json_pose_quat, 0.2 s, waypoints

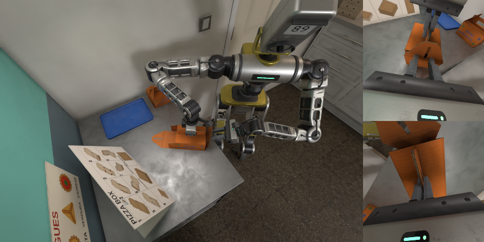R 299 -322 945, 0 0 -100, 100 2 0, 4. L 298 -207 946, 1 -89 -45, -100 -2 0, 26. Base. Camera 723 -297 1696, -55 -9 -83, -11 99 -4
{"right": {"position": [0.299, -0.322, 0.945], "rotation": [0.001, 0.700, 0.714, -0.001], "gripper": 0.004}, "left": {"position": [0.298, -0.207, 0.946], "rotation": [0.368, 0.607, -0.597, 0.373], "gripper": 0.026}, "base": [0.000, 0.000, 0.000]}

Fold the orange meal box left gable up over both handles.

{"right": {"position": [0.299, -0.321, 0.944], "rotation": [-0.001, 0.701, 0.713, -0.002], "gripper": 0.005}, "left": {"position": [0.297, -0.212, 0.947], "rotation": [0.367, 0.608, -0.597, 0.373]}}
